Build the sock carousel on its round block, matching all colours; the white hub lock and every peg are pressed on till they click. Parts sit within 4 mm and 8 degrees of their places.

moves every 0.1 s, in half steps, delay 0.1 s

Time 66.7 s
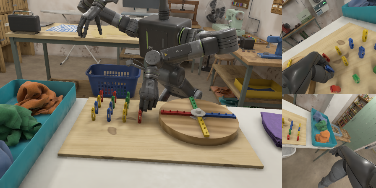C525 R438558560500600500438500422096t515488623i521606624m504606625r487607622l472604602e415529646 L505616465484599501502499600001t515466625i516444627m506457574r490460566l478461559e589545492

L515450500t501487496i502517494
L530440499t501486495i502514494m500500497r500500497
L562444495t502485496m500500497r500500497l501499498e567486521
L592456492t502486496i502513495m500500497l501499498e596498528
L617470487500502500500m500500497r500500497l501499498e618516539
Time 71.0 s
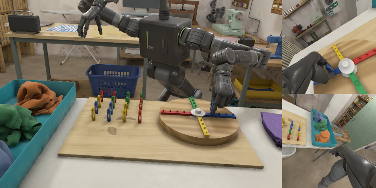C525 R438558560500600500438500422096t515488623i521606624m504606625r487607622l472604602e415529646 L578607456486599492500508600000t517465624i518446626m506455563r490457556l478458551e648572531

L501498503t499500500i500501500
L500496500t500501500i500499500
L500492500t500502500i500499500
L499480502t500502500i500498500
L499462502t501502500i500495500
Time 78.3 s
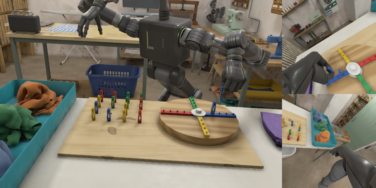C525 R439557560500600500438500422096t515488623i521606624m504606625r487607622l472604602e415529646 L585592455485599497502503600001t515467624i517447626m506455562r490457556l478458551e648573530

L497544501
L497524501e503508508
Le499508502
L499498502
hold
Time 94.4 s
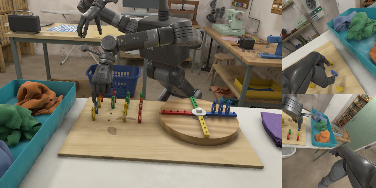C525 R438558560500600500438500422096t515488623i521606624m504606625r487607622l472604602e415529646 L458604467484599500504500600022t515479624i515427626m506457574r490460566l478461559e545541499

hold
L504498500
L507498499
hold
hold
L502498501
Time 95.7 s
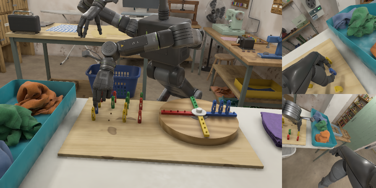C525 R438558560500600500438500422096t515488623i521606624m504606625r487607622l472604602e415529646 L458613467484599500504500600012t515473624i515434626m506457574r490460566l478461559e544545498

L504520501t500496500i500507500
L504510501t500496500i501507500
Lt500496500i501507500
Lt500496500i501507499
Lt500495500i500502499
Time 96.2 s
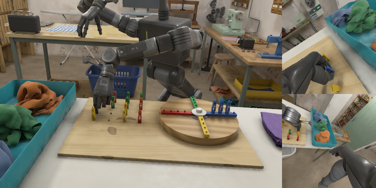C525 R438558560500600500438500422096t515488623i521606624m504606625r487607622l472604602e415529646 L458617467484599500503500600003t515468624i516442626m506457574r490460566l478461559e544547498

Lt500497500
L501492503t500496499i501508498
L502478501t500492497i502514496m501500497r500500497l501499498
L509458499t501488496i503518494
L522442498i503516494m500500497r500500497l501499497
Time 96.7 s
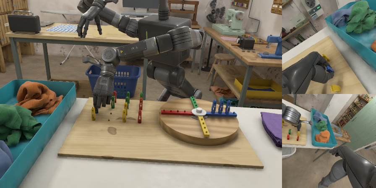C525 R438558560500600500438500422096t515488623i521606624m504606625r487607622l472604602e415529646 L458615467484599500504500600000t515466625i516445626m506457573r490460565l479461558e544546498

L546436497t502485496m500500497r500500497l501500498e547458491
L578444495t502485495m500500497r500500497l500500498e573458484
L606454493t502486495i502514495m500500497r500500497l500500498e603460481
L627464491500498500500m500500497r500500497l500500498
L634470489
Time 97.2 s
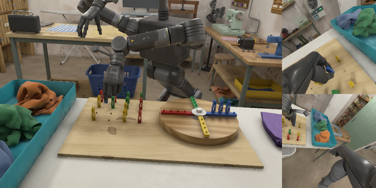C525 R438558560500600500438500422096t515488623i521606624m504606625r487607622l472604602e415529646 L475602466484599500503501600000t515466624i517445626m506457568r490460561l479460555e565536494

L636474490t502487496m500500497r500499497l500499498
L637474491500498500500e636496505
L637474493498498499500e634502515
L635474492m500499498r500499499l500499498e633512523
L635476492e634524532
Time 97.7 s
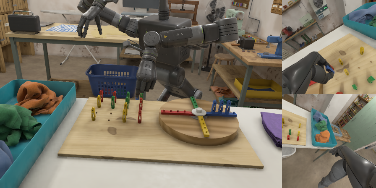C525 R438557560500600500438500422096t515488623i521606624m504606625r487607622l472604602e415529646 L504596463483599499502502600000t515466624i517446626m506457565r490459558l478459553e591535494

L636474490500498500500e632532542
L635474492t503486496m500499499r499499499
L635472492
L635472492499498497500
L633474491498498499500
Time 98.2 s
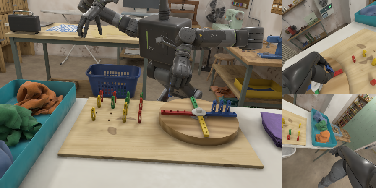C525 R438558560500600500438500422096t515488623i521606624m504606625r487607622l472604602e415529646 L537590460483599498501502600001t515466624i517446626m506455563r490458556l478458551e623545505

L632474493
L632474493
L635472492498498499500
L633476491e538580561
L632484493
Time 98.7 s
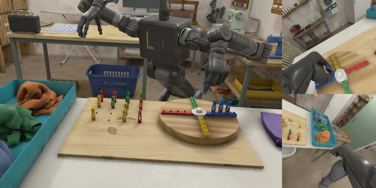C525 R439558560500600500438500422096t515488623i521606624m504606625r487607622l472604602e415529646 L574583457483598496499504600001t515466624i517445626m506455563r490458556l478458551e645568525

L623504494
L606536493499498497500
L575564496e513556553
L539574499e507548542
L513570501
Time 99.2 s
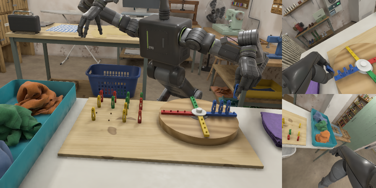C525 R439557560500600500438500422096t515488623i521606624m504606625r487607622l472604602e415529646 L599591455483598496499504600001t515466624i517445626m506455563r490458556l478458551e649583537

L502556501
L497536501
L497516501
hold
L499498502
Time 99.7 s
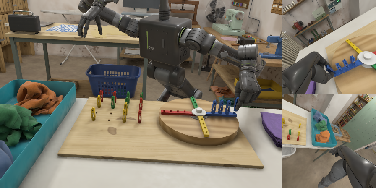C525 R439557560500600500438500422096t515488623i521606624m504606625r487607622l472604602e415529646 L600601455484599496499504600001t515466624i517445626m506455563r490458556l478458551e650586541

hold
hold
hold
L497496503
L495496502
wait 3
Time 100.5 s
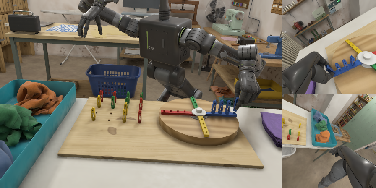C525 R439557560500600500438500422096t515488623i521606624m504606625r487607622l472604602e415529646 L600601455484599496498504600001t515466624i517445626m506455563r490458556l478458551e650586541

L497502501501498503500
L497506501503498503500
L498510499
L498510499
L497512501
L499516502
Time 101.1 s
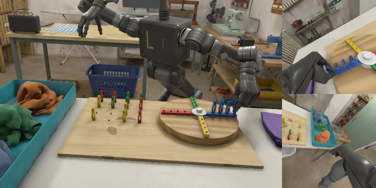C525 R439557560500600500438500422096t515488623i521606624m504606625r487607622l472604602e415529646 L599603455482598497498503600001t515466624i517445626m506455563r490458556l478458551e650586541

L499518502
L499520502
L499518502
hold
hold
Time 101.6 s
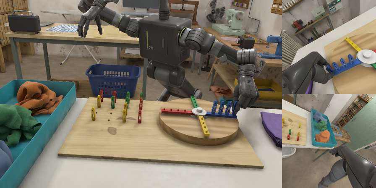C525 R439557560500600500438500422096t515488623i521606624m504606625r487607622l472604602e415529646 L599606455482598496498504600000t516465624i517445626m506455563r490458556l478458551e650586542

hold
L501510503499500502500t504483494i503518493r500499499e497516507
L501510503498500506500t504482494
L501512503498500506500i502519492
L499514502t501483494i498520491r500499500
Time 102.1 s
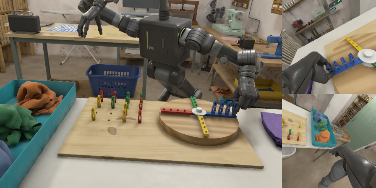C525 R439558560500600500438500422096t515488623i521606624m504606625r487607622l472604602e415529646 L600607455480598495497505600000t518465624i521446627m506455563r490458556l478458551e650588543

L497516501
Lt504483494i502519492
hold
hold
hold
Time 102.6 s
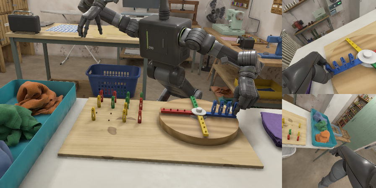C525 R438557560500600500438500422096t515488623i521606624m504606625r487607622l472604602e415529646 L599607455479597494498506600000t516465624i516445626m506455563r490457556l478458551e650589544

L503506503503498499500
L502498505503496499500
L502496505
hold
hold
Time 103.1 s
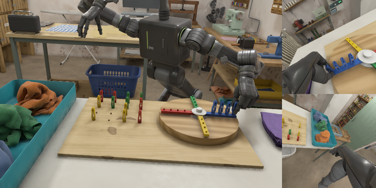C525 R439558560500600500438500422096t515488623i521606624m504606625r487607622l472604602e415529646 L599606456479598495496505600000t516465624i516445626m506455563r490457556l478458551e650589544

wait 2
Lt502491498i502510497
L500496500t499500500i500501500
Lt500501500i500499500
Lt500502500i499499500
Lt500502499i499498499
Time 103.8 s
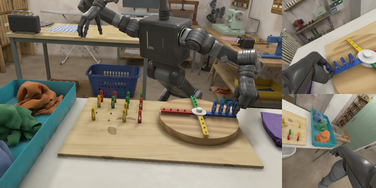C525 R439557560500600500438500422096t515488623i521606624m504606625r487607622l472604602e415529646 L600606456479598495496505600002t516466624i517444627m506455563r490457556l478458551e650589544

Lt500502499i499498499
Lt500509500i499489499m500502503r500502503l500501503
Lt499514500i499484499m500501503r500503504
Lt499512501m500501508r500502507l501502506
Lt499506500i500493500m500500505l500501504
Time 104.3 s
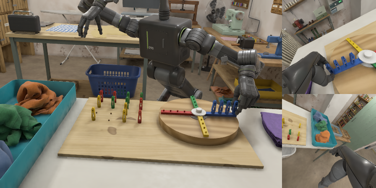C525 R439557560500600500438500422096t515488623i521606624m504606625r487607622l472604602e415529646 L600606456479598495496505600018t516477624i515431625m506456565r490459559l478459553e650589544

Lt500500501m500500506r500501503l500500503
Lt500498500m500500505r500500502l500500502
L497496501r500500502
Lr500500502
L497486501r500500502l501500501
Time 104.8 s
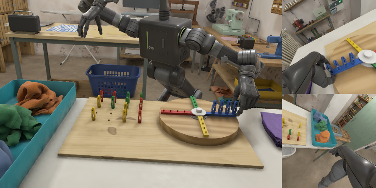C525 R439557560500600500438500422096t515488623i521606624m504606625r487607622l472604602e415529646 L600606456479598495496505600022t515479624i515427626m506456574r490460564l478460558e650589544

L499474502
L499454502
L499438502l500501501e495488476
L478436502
L442452505
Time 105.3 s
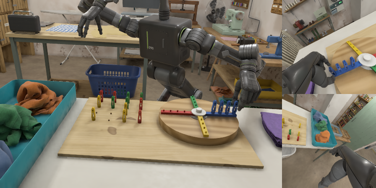C525 R439557560500600500438500422096t515488623i521606624m504606625r487607622l472604602e415529646 L600597456479598494496505600022t515479624i515427626m506456574r490460566l479461559e649586540

L404476509
L379496511501502498500
L368506511503502497500
L364510512503504497500
L366510513
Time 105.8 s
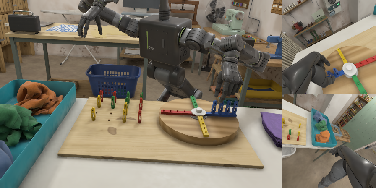C525 R439557560500600500438500422096t515488623i521606624m504606625r487607622l472604602e415529646 L574594458481598496497504600022t515479624i515427626m506456574r490460566l478461560e645569525

L363512514501504498500
L365512514
L366510513503504499500
L366510511
L364508512503504499500e378424433
